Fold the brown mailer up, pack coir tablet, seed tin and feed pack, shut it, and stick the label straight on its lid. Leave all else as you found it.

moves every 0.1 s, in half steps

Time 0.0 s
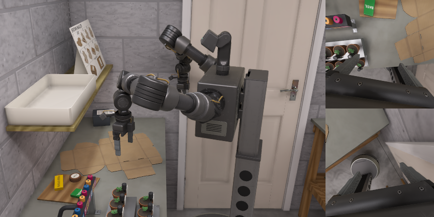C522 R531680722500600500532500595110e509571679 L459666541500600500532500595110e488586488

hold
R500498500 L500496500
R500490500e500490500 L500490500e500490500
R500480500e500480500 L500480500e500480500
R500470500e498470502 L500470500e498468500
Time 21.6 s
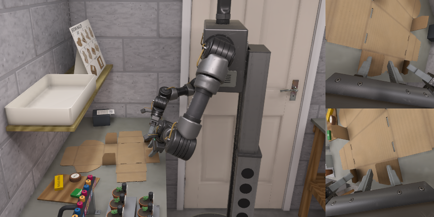C522 R478711648468581451492550586040e557654712 L482712613458581542491451587039e517648515

R511520475 L506518519
R509516484 L506514511
R501514494 L499514506
R495514497 L495514507
hold
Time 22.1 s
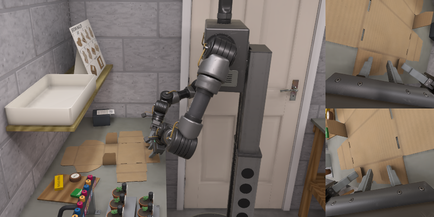C522 R479716644468580450491550586040e558655709 L482716616458580542491450586040e517649519

L500504500
hold
hold
R494480520506500501500 L499480484492500500500
R489458541516500500500 L497458466483498498500e485486479
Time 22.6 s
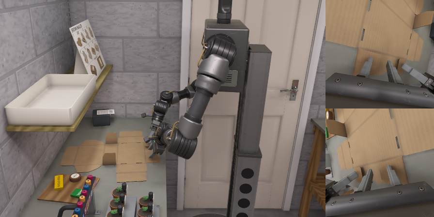C522 R479714645467581452491548587040e557654710 L482715615458581541491452587039e517649519

R487448564525500503500 L500448443477498497500
R490450574529500502500 L505450431471500496500
R494448555527500502500 L507448447473502498500
R498446527521500502500 L501444477477500499500
R512452510514488507500 L487456495482510502540
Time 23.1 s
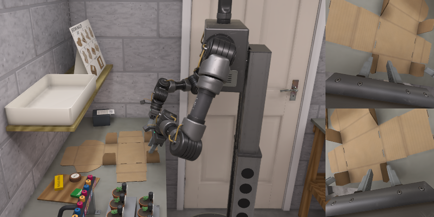C522 R477701659465589470491528596040e551650717 L483701603460589522491472595039e524651517

R539462502504466518500 L462482506483532508540
R560476495498448527500 L441502519485550514540
R559486491501442533500 L431512529487558513540
R551498489507442533500 L434518533488560509530
R543508491516444533500 L438520534489560506500
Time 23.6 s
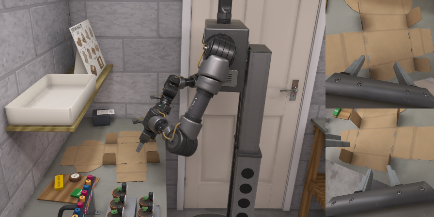C522 R490695658460582458447517583040e566647727 L469700608462589527533486593089e516650525

R540518493522446534500 L440522536491560506500
R534530497528448533500 L447522536491560504500
R529540504532446532500 L445522539491562504500
R520546508531446530500 L445524539491562504500
R513550512533446528500 L447530536491562504500
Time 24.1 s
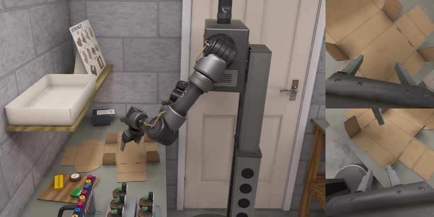C522 R498703658458580458414480547040e577646728 L454707618476590537578496562090e497641534

R507552515534446525500 L453540531490560502500
R504552518535446521500 L462546525492560502500
R502554518535444519500 L466546524492562500500
R499544515528454514500 L473534518492550502500
R500524508516476507500 L486516509496526501500
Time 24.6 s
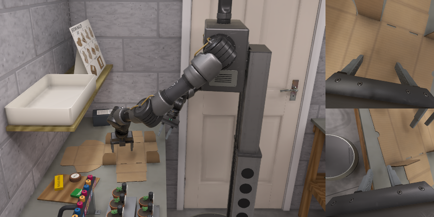C522 R499716662462584463410457494040e574645729 L444717626495592538599500513090e483630554

hold
hold
R502498498500500500500
L500500498
hold
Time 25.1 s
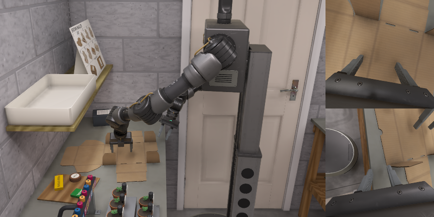C522 R499717662462585464411456491040e574645729 L443718625496593538599500510090e483629556

hold
R500500502 L498500500
L500500500
R500500500
hold
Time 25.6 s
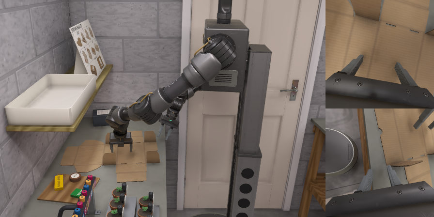C522 R499717662462585464411456491040e574645729 L443718626496593537599500510090e483629556

hold
R487500499 L500510500
R475498497 L502520498
R471486496 L502520500
R472474496 L500516502
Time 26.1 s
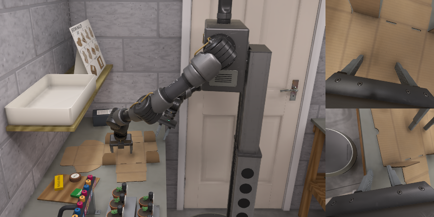C522 R495716662462585464411456491040e570646728 L443720625496593537599500511090e483629558

R466466495 L502514502
R456464495 L502520500
R444466496 L502524500
R437472493 L504528499
R431480495 L504530499
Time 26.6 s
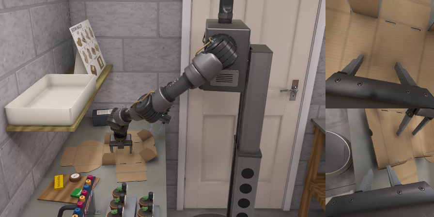C522 R485707661462585463411456490039e559645728 L443721626496592538599500511089e483629560

R427490495
R434500496
R441508494
R447502483
R456494467
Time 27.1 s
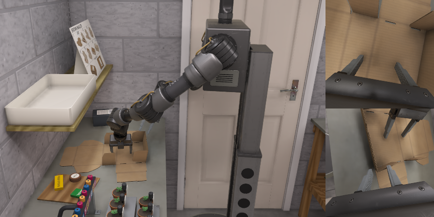C522 R470705658462585463411456491040e547646723 L443721626496592538599500511089e483629560

R473496442502500489500
R491504422502500479487
R506518415502500471500
R514530423503500465460
R519534449502500461500
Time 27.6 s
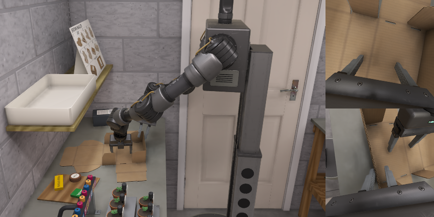C522 R471708641479592466404474490021e531647707 L443721626496592538599500511089e483629560

R519528475502500461500e437482456
R513522493501500467500e440472476
R501520494500500473500e447472483
Re471484488
R505520495500502492500
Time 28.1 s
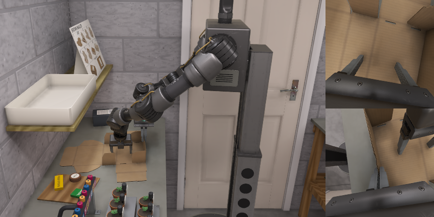C522 R473710639501595467401498489003e517641700 L443721626496592538599500511089e483629560

hold
R505520495501502494500
hold
hold
hold
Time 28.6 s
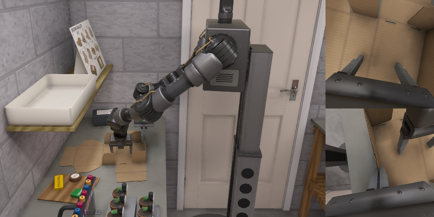C522 R473710639501595467401498490003e517641700 L443721626496592538599500511089e483629560

R505526495 L502506500
R505530495e497500497 L496486493
R505530497 L472476467
L443474435
L433480418500498500500
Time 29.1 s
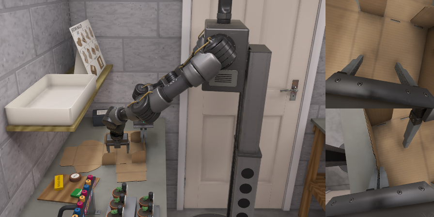C522 R473712638502594467401498489003e517641701 L438717619496593537599500510090e481626554

L437484416
L462492410
L490496406
R508518498 L512500432
L520502469e509508449
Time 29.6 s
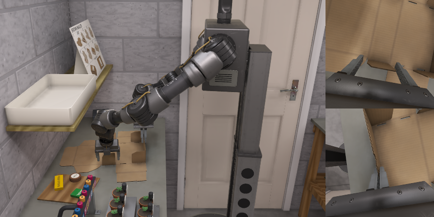C522 R473712638502594467401498489003e517641701 L430714597496593537599500511090e479624539

L522502497
L519498504
L521492504
L527484502
L533476503
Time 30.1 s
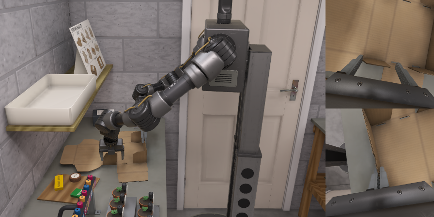C522 R473712638503594467401499489003e516641701 L436712597495593537599501512092e481625532

L540470506
L547470508
L553474509
R498514498 L559480510
L563490509
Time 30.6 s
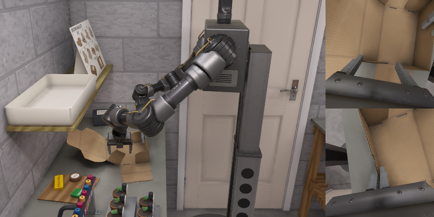C522 R474712638504594468401501488005e516641700 L447703598494593537599502512092e485627523

L565504508
L561518507501502494489
L552528505
L542534503
L524532499498500490500
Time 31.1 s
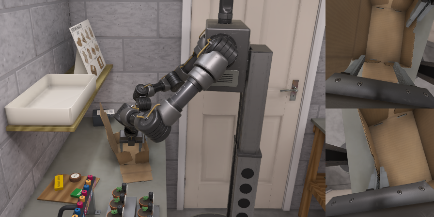C522 R474712638504594467401500488004e516641700 L458702600492592538599504512081e490631518

hold
hold
hold
hold
hold
L499526496498500492496
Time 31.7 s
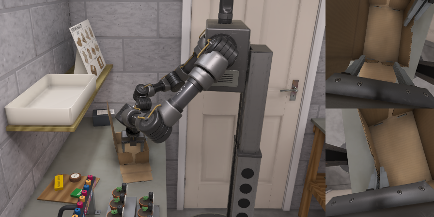C522 R474712639503594467401500489004e517641700 L461703600493592538599503511080e491631518

L501526496
hold
hold
hold
hold
hold
